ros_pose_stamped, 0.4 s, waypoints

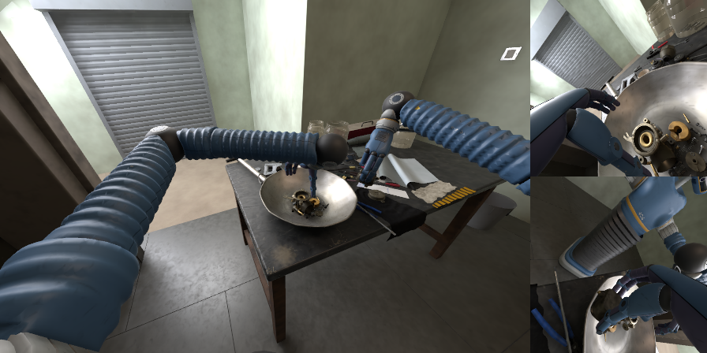R 771 -49 188, 3 16 -99, -97 23 0, 57, tips 15 5 145, 23 77 143, 6 77 143, -9 36 57. L 702 163 148, 13 12 -98, -64 -75 -18, 116, tips 15 27 139, 23 -111 142, 6 -111 143, -10 -112 137. Camera 147 39 538, 75 38 -54, 42 -91 -6
right_pose: {position: {x: 0.7715, y: -0.0491, z: 0.1885}, orientation: {x: -0.617, y: 0.783, z: 0.050, w: 0.062}}
right_gripper: {position: 0.0568}
right_thumb: {thumb_x: 0.0146, thumb_y: 0.0051, thumb_z: 0.1447}
right_index: {index_x: 0.0233, index_y: 0.0768, index_z: 0.1427}
right_middle: {middle_x: 0.0062, middle_y: 0.0769, middle_z: 0.1430}
right_ring: {ring_x: -0.0087, ring_y: 0.0359, ring_z: 0.0575}
left_pose: {position: {x: 0.7018, y: 0.1634, z: 0.1477}, orientation: {x: -0.935, y: 0.344, z: -0.042, w: 0.079}}
left_gripper: {position: 0.1162}
left_thumb: {thumb_x: 0.0147, thumb_y: 0.0268, thumb_z: 0.1388}
left_index: {index_x: 0.0226, index_y: -0.1111, index_z: 0.1424}
left_middle: {middle_x: 0.0060, middle_y: -0.1107, middle_z: 0.1425}
left_ring: {ring_x: -0.0105, ring_y: -0.1116, ring_z: 0.1373}

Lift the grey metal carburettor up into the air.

right_pose: {position: {x: 0.7831, y: -0.0691, z: 0.1799}, orientation: {x: -0.591, y: 0.804, z: 0.056, w: -0.028}}
right_gripper: {position: 0.0420}
right_thumb: {thumb_x: 0.0176, thumb_y: 0.0540, thumb_z: 0.1430}
right_index: {index_x: 0.0205, index_y: 0.0463, index_z: 0.1330}
right_middle: {middle_x: 0.0055, middle_y: 0.0486, middle_z: 0.1326}
right_ring: {ring_x: -0.0087, ring_y: 0.0353, ring_z: 0.0579}
left_pose: {position: {x: 0.6996, y: 0.1606, z: 0.1195}, orientation: {x: -0.939, y: 0.327, z: -0.037, w: 0.102}}
left_thumb: {thumb_x: 0.0147, thumb_y: 0.0270, thumb_z: 0.1389}
left_index: {index_x: 0.0225, index_y: -0.1112, index_z: 0.1424}
left_middle: {middle_x: 0.0060, middle_y: -0.1109, middle_z: 0.1425}
left_ring: {ring_x: -0.0106, ring_y: -0.1117, ring_z: 0.1378}
